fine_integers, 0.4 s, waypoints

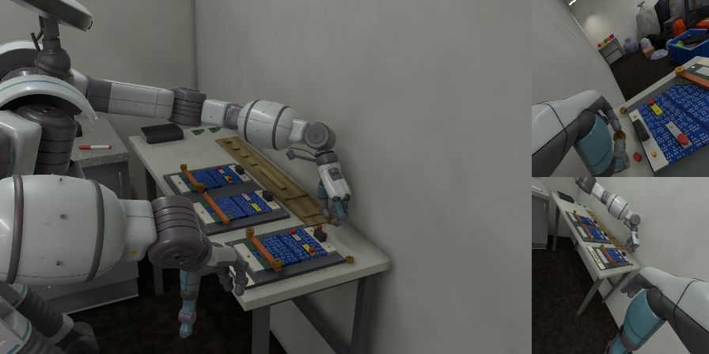R 297 -532 195, 0 0 -100, 83 56 1, 119, tips 21 -14 152, 30 130 154, 6 130 155. L 806 -145 51, 1 -4 -100, -2 100 -4, 8, tips 24 -37 133, 27 -76 136, 9 -55 79. Base. Camera 41 -1286 824, 39 82 -42, 91 -42 2
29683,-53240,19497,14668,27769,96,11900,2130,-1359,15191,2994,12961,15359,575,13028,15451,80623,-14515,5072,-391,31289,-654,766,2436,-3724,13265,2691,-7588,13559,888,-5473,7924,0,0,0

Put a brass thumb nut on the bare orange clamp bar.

29678,-53185,19509,14667,27770,72,11900,2124,-1353,15192,2996,12954,15362,572,13022,15453,77728,-12321,6565,-3840,31006,-633,0,2458,-4506,12958,2839,-6689,13143,887,-5475,7908,0,-2,-3
